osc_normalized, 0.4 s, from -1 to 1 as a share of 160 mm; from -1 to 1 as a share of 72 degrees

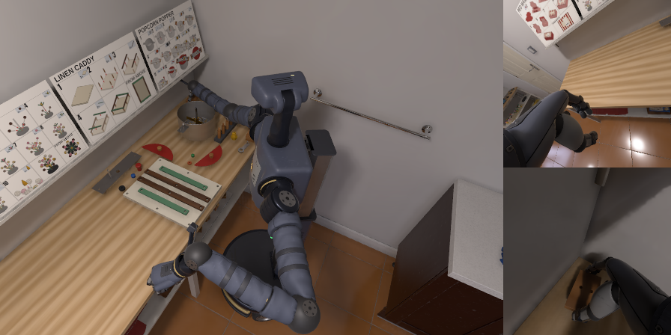R 406 -860 894, 30 -19 -94, -41 -91 5, 79, tips 14 3 126, 23 97 127, 6 97 126, -10 42 56, -22 42 51. L 431 399 1123, 0 0 -100, -100 0 0, 33, tips 14 -23 124, 23 -70 125, 6 -71 125, -10 -40 66, -22 -39 60. Base. Camera 274 784 2090, -12 -65 -75, -99 10 7

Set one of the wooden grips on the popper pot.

[-0.019, 0.146, 0.163, -0.060, 0.080, 0.119, -0.33, 0.000, 0.000, 0.000, 0.000, 0.000, 0.000, 0.000, 0.000, 0.000, 0.000, 0.000, 0.000, 0.000, 0.000, 0.000, 0.000, 0.000, 0.000, 0.000, 0.000, 0.000, 0.32, 0.000, 0.000, 0.000, 0.000, 0.000, 0.000, 0.000, 0.000, 0.000, 0.000, 0.000, 0.000, 0.000, 0.000, 0.000, 0.000, 0.000, 0.000]
